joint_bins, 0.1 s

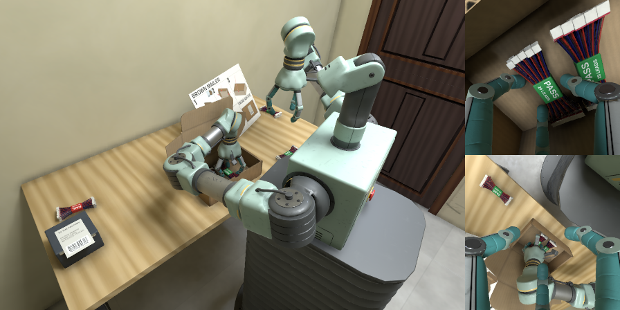R joints 111 31 -51 130 -99 145 147, 255 -152 327, 0 0 -100, 0 100 0, 69, tips 0 -43 146, 37 21 147, -37 21 147. L joints 77 1 -84 91 -143 119 126, 437 -86 18, 0 0 -100, 21 98 0, 54, tips 0 36 146, 29 -18 146, -30 -17 146. Torso joints 286. Base. Camera -79 595 773, 47 -63 -62, -80 -60 1

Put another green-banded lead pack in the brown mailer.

117 142 125 132 125 126 127 126 128 128 128 128 128 128 128 128 128 136 128 131 131 133 134 128 97 128 128 128 128 128 128 128 128 128 128 128 128 128
